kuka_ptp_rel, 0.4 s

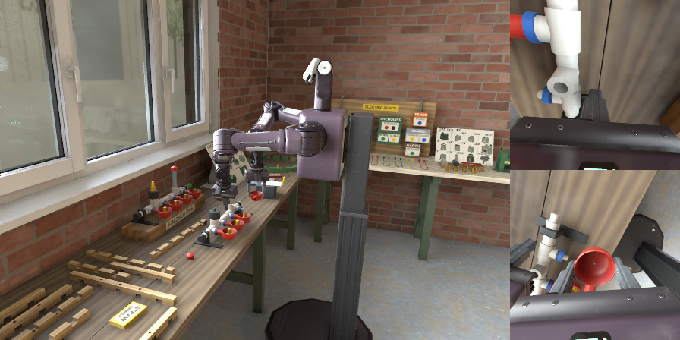R joints 100 24 -111 120 -71 0 67, 353 -61 118, 0 0 -100, -89 -45 0, 58. L joints 88 15 -113 84 -52 6 69, 490 -21 46, -1 -26 -97, 100 -2 0, 0. Torso joints 733. Base. Camera -128 1502 692, 29 -92 -27, -95 -30 2

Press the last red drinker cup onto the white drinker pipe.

R: PTP_REL {A1 -1.41, A2 -6.63, A3 0.14, A4 -2.47, A5 0.87, A6 -0.56, A7 42.65}
R: GRIP(48.7)
L: PTP_REL {A1 -0.11, A2 -0.07, A3 -0.05, A4 -0.15, A5 0.07, A6 -0.02, A7 -0.07}
SET_torso({t1 0.9})
